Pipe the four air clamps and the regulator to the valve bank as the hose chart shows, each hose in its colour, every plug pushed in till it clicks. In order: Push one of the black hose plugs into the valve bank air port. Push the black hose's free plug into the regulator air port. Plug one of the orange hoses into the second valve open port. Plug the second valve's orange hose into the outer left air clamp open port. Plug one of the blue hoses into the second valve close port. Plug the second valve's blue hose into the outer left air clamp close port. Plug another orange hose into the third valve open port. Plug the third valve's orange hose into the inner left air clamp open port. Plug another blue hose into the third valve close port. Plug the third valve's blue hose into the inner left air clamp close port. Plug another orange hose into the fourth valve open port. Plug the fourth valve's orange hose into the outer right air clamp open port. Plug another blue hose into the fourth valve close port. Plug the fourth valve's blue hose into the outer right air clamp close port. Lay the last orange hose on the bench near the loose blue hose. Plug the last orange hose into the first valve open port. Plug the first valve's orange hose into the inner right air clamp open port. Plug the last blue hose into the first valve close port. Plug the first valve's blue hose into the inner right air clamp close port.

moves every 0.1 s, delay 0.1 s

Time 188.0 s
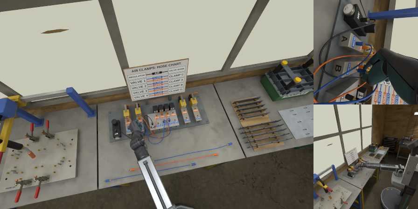C562 R463765351543568559417503556000t516538622i516561622m507533573r492530566l483531559e477727286

R500510500
R500507500t499506498i501492498m500500501r500500499
R501505500
R501504501
R501503501
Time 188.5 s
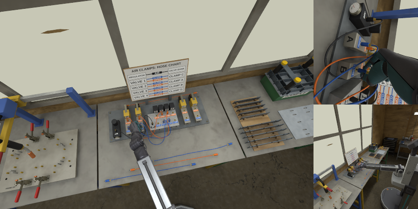C562 R463769351544567559417505556000t515537622i516561622m507533574r492530566l483531559e476730286

Rt501508497i501491498
Rt501509497i501490498m500500498r500500498l501500500
Rt502510496i502488497m500500497r500500497l501500499
Rt502512495i502487496
Rt502514495i502485496m500500498l501500499
Rt502515494i503484495
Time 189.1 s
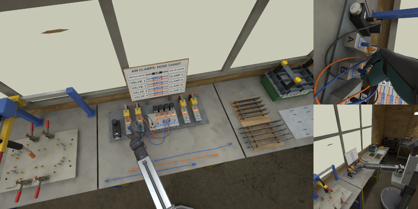C562 R463769351544567559417505556000t515538621i516560622m507533571r492529564l483530558e476730286

hold
hold
R501502500500500499500t503523490i504476491m500500501
R501504500501500498500t504530484i505468486
R502506500501500498500
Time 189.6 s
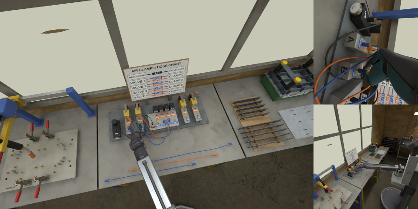C562 R463769351545566560417505556000t514539621i516560622m507533571r492529564l483530557e476731285

R503508500t505530483i506468485m500500499
R504510500i506467485
R504510501
R504508502
Rt505527486
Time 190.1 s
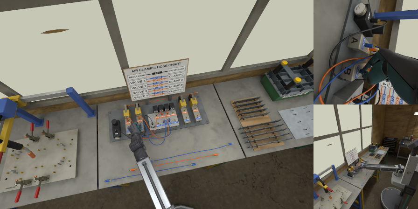C562 R463772350545566561417505556000t514544620i517554621m507533570r492529564l483530557e476733284

Rt505528485i505471485
hold
Rr499500499l500501500
R504503504t504519491i503479491m500500503r499500502l500500502
R504502504t502500498i500497499m500499508r499499506l500500505
R504501504t501486502i498510502m499502510r499501512l500501509
R504500504t500484502i497513502m499504514
R504499503t500485502i497514502l500501504
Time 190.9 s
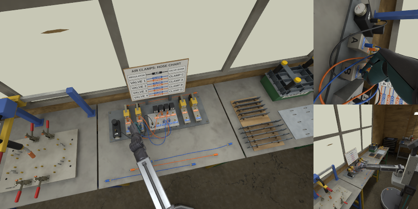C562 R463772350545566560417506556000t515537621i517556621m506534578r491529573l482531564e476733285

Rt500494500i498512501m500502506r500501503l500501506
Rt500499500i499506500r500501502
Ri500499500
Ri501496500
Rt500501500
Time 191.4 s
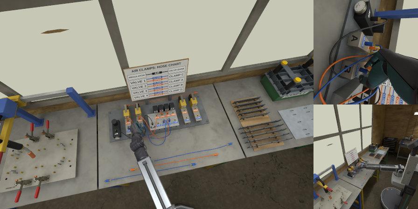C562 R464771351546566560417506556010t515528622i515569623m506536587r491531578l482532570e476733285

Ri500498500
hold
R500500500
hold
hold
hold
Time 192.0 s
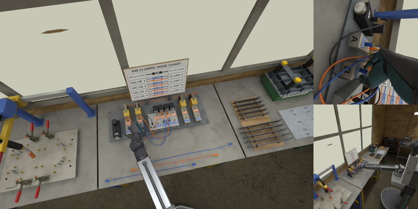C562 R463771351546566560417506556008t515529622i515566623m506536587r491531579l482532570e476733285

R499495498t500501500i500498500
R497490494t500506499i501493499m500499498r500499497l501500499
R492484488498502502500t500501500i500498500m499500500r500500499l500500501
R486479484497505504500i500502500m500500501
R480476480495508507500
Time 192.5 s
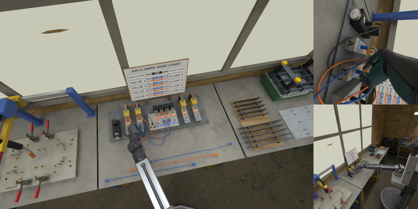C562 R460765346545568557419505558004t515531622i516563622m506536587r491531578l482532570e473726281

R476474478494511510500
R475472478493512512500l501501500
R477470478492512513500
R485467483491510514500
R494465487491507514500
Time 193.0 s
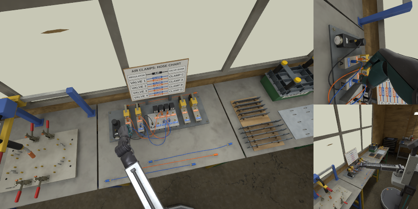C562 R447750334538584539432496573006t515530622i516565623m506536587r491532578l482532570e463710275

R502467487490506515500
R507473483490506516500
R510484476490506516500
R513493469490505516500
R514500465490505515500
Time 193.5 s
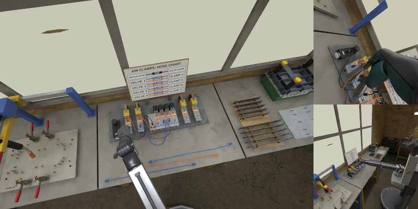C562 R449739322514597521443491581006t515530622i516565623m506536587r491532578l482532570e473697269

R514503464491506515500
R514507464490506516500
R514510465490505516500
R514515467490505516500
R513519469490506516500
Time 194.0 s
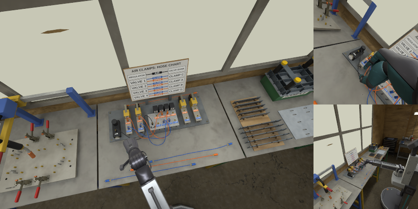C562 R454744301486599505454489588006t515530622i516565623m506536587r491532578l482532570e488702254

R512522470490506515500
R512523471490505515500
R512526471490505516500
R512528473490505516500
R511532477490505515500
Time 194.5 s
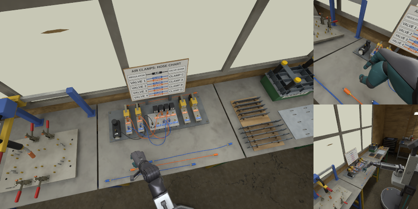C562 R458757285457590492466492594006t515530622i516565623m506536587r491532578l482532570e502717241

R509537481490505515500
R507540486490505515500
R506538490492505513500
R505530494494504509500
R503519497496502505500
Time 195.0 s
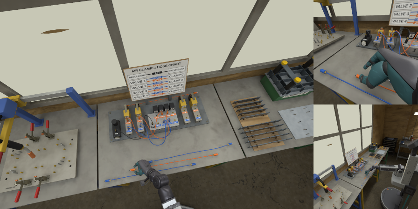C562 R460775277435575485476499597006t515530622i516565623m506536587r491532578l482532570e511737235

R502509499498501503500
hold
hold
R500500501
hold
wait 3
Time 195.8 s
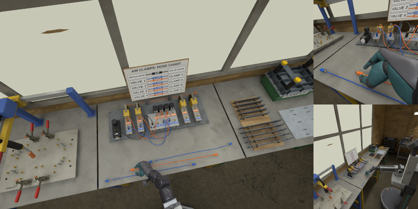C562 R460777276433573484477500597006t515530622i516565623m506536587r491532578l482532570e512739235

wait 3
R497504503500501500500
R492509504500502500500
R487514504500503500500
R486517505501504500500
R491516504501503500500
R497514502
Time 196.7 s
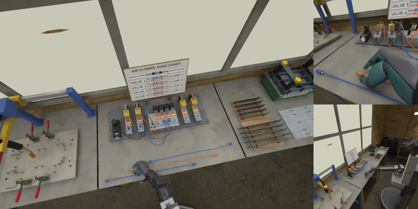C562 R455784278433573488481499598006t515530622i516565623m506536587r491532578l482532570e506745235

R500511501500501500500
R500508501
R501506501
R501506500
Rt497499501
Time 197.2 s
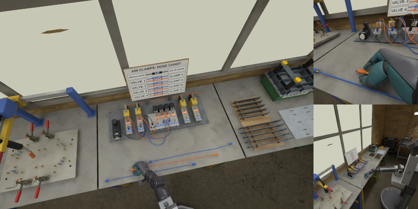C562 R454788278432573489482499598005t518531622i516565623m506536587r491532578l482532570e506748235

Rt495499501
Rt495498501i499499500
Rt494498501
Rt495500500i499498499
Rt496504500i500495499
Ri500497499
Rt497504500i499500500
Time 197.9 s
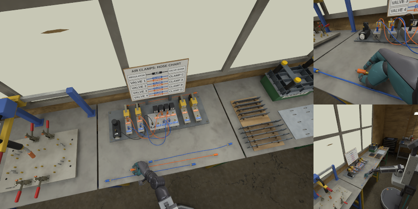C562 R455788278432573489482499598003t519532622i516565622m506536587r491532578l482532570e506748235

Rt496504500
Rt496504500
Rt496504500i499500500
Rt496505500i500499500
hold
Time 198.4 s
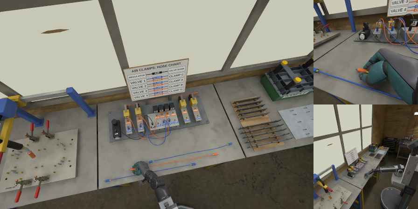C562 R455788278432573489482498598000t519536623i516564622m506536587r491532578l482532570e506748235

Rt496505500i500498500
Rt496504498m500500499
Rt497510495i501491498m500499497r500499496l501499498
Rt497515492i502484496m500498496l501499496
R499504501t498515493m500498496r500499496l502499496
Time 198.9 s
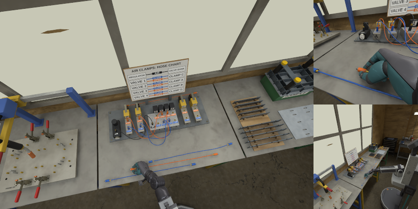C562 R455788278432573489483498598000t519539622i516564622m506536585r491531577l482532569e506748235

Rm500498496r500499496l502500496
Rm500498496r500499496l502500496
Rm500499496r500499496l501499496
Rm500499496r500499496l500499496
Rm501499496r500499496l500499496
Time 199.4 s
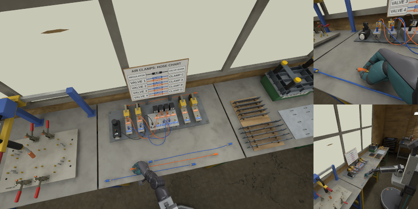C562 R455788279432573489483498598000t519540621i516563622m507533577r492529570l483530560e506748235

Rt499513494m501499496r500499496
R499503500m500499496r500500496l501501498
R499502500t499513495m500499496r500500496
R499501500
R499499500t499512495i501486496m500500497r500500496
R500497500
R501493501t500510496i502489497m500501498
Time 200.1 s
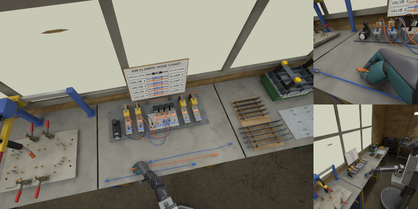C562 R454788278433573489482499598000t518540621i516563622m507532572r492529565l484531557e506747235

R502484502500499499500t500506498i501493499m500501498
R502476503501498498500t499504499i500495499m500501500r500501498
R505469505505496496500m500500502r500501499l500500503
R509463508508494494500t500505498m500500503
R514460512509492493500r499500500
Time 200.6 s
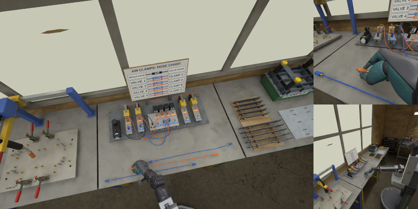C562 R456776280437577490478495597000t517538622i516563622m507533572r492529565l483531557e507735236

R518460516510492492500
R521463520511491491500t501507497i501494499r500500499
R525464524511491491500t501509497i501492499m500500499r500500497l501500500
R527465525511491491500t501510496i501491498m500500498
R529467526512491490500t501512496i501490498
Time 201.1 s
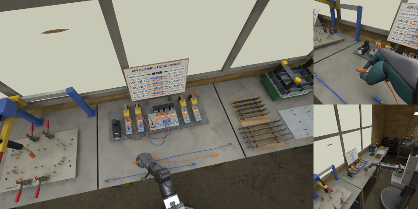C562 R468756289452588496461483591000t518539622i516562622m507533572r492529566l483531558e514717245

R531472528512490490500t501513495i502488497m500500498l501500500
R533477531512490490500t501513495i502487497
R536483533513490490500t501515494i502485496
R538489535513490490500r500500498
R540495536513490489500
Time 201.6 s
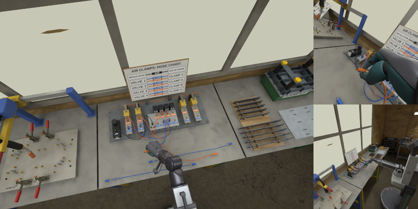C562 R486743305470595510441473576000t518539622i516562622m507533570r492529565l483531557e527707258

R541499537512490489500
R541500537512490489500
R541500538513490489500
R538501538513491490500
R535501541513491490500
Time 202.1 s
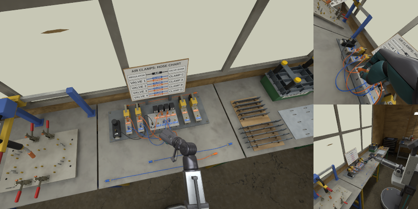C562 R509742324486595528422472557000t518539622i516562622m507533570r492529565l483531557e542705275

R529502543513490489500
R524502545513490489500
R517502547513491489500
R511501548512491490500
R507502549512491490500
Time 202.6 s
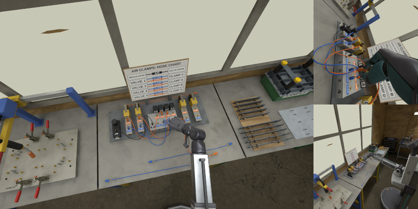C562 R524743348498588547409479536000t519539622i516562622m507533570r492529564l483531557e551706295

R505503550512491490500
R503503549512492491500
R503505548512492491500
R503514539511492491500
R502524527510493492500
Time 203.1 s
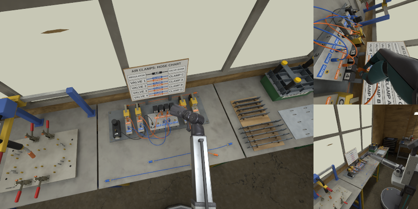C562 R527745375504577564402491517000t519539622i516562622m507533570r492529564l483531557e552710317

R501531513508495494500
R500533504505496496500
R500528500503497497500t501512495i501488497
R500518499503498498500t500508497i501493498
R500509499t499507498i500494499m500500501l500500501
